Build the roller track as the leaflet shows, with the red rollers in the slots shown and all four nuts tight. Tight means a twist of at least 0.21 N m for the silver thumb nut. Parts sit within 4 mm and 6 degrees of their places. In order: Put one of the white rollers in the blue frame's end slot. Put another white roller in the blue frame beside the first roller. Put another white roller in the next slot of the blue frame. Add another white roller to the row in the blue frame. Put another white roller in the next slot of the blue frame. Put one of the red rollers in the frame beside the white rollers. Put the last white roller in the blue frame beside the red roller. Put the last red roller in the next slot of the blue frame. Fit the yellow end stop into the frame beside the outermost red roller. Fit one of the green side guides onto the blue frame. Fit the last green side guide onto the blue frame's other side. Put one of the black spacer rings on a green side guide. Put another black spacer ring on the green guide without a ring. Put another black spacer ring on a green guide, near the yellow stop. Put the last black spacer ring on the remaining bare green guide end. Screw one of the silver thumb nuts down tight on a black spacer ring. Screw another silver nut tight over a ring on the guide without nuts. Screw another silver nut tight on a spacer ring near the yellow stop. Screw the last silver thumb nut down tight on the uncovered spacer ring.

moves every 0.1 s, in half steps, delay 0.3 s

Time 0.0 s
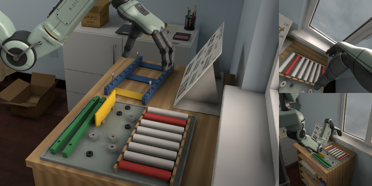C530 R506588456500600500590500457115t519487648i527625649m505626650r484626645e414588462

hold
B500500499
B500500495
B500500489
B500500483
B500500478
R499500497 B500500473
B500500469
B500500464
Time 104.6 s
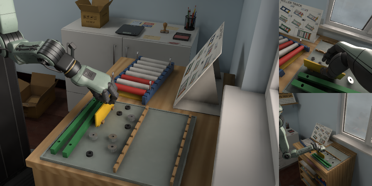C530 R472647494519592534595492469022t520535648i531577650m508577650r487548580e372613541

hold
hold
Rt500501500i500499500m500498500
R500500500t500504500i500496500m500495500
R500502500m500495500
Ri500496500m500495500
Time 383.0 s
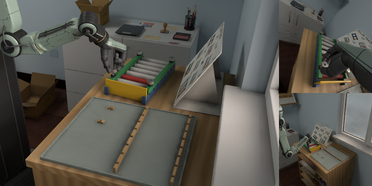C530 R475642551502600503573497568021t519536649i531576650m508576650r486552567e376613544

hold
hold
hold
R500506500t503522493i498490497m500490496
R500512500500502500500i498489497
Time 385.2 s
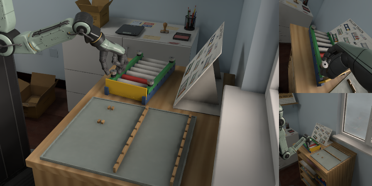C530 R475644551502600502589497546030t520531649i531580650m507580650r486551572e368614546

R522502528499500502500t500501500m500499500
R498500550
R475498557r500500501
R458500547t510505500
R453500529t516513500
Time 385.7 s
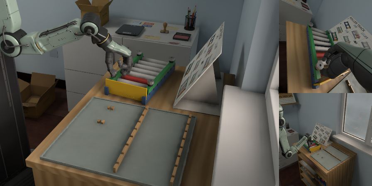C530 R479645553500600499589501546034t508526648i530580650m508579650r487549579e374613545

R461500493t509511499
R476502462t501502500
R500502445t497499500
R521502437m499492498
R536502453i500499500m498485496
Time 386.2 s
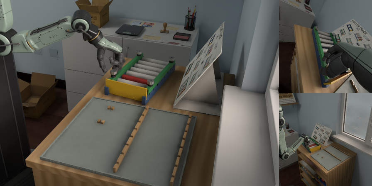C530 R470645555501600500589499546029t523535649i530580650m509586652r487549580e364614546

R541504473i498490498m499488496
R536502508i498489498m500498499
R524498538i500497500m500502501
R501498554i500500501
R478500556i500502501m500502501
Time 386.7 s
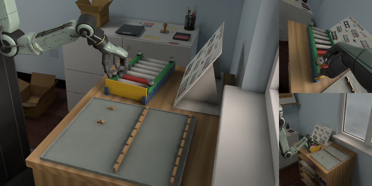C530 R479645547500600501589500546025t520534649i531578649m508576648r487549580e374614545

R459502545t510506500i500501500
R454498527t516513500
R462500496t509511499
R476502462t501502500
R500502443t498499500
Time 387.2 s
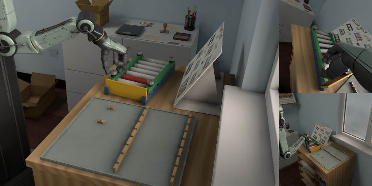C530 R473645557500600500589500546028t520532649i531579650m508579650r487549580e367614546

R521504437t497498500m499492498
R534504452m498486497
R541502473i497490498m499489497
R536500508i498489498m500498499
R524500538i499496499m500502500
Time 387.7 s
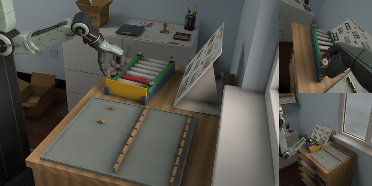C530 R475645547500600501589499546031t520533649i532587651m508580650r487549580e370614545

R501500554i500501500
R480500557m500502501
R461500546t510507500
R452498526t515514499
R461500493t508512498
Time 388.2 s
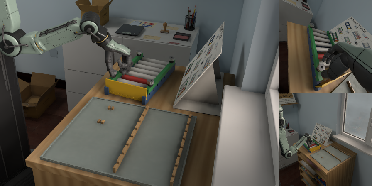C530 R478645554499600499589501546038t508522649i530579650m508579649r487549580e372614545

R476502462t501502500
R500502445t498498501
R521504437t497497501m499492498
R536506453m499485496
R543504474i498490499m499488497
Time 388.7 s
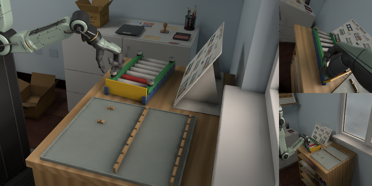C530 R471645551501600501588499547034t521534649i532584651m509590652r487549580e365614546

R537500506i498489499m500498500
R524498538i500497500m500502501
R499500553
R478500556i501502500m500502500
R459500545t510507500
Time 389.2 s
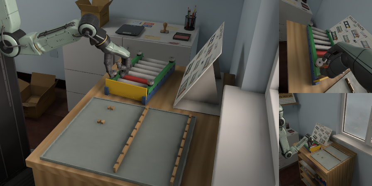C530 R480645550500600500589501546030t514529649i530577650m508578650r487549580e375613545

R454498527t515514499i500501500
R463500494t508511498
R476502462t501502499
R500502445t498498500
R519504436
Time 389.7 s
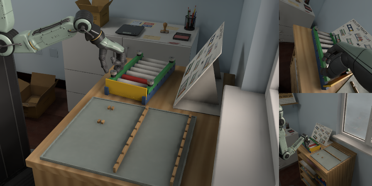C530 R471645557500600500589500546025t522535648i531579650m508579650r487549580e365614546

R535506450t498498501m498486497
R541504469i497490498m499488497
R527500489i498489498m500498500
R510498498i499497499m500502500
Ri500501500
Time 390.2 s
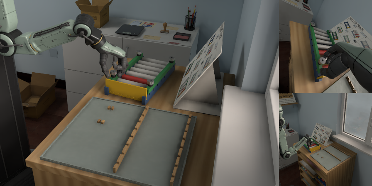C530 R478646545500600500589500546026t520532649i531579650m508576649r487549580e372614545

R499500502m500502500
hold
hold
R510500520
R515500543
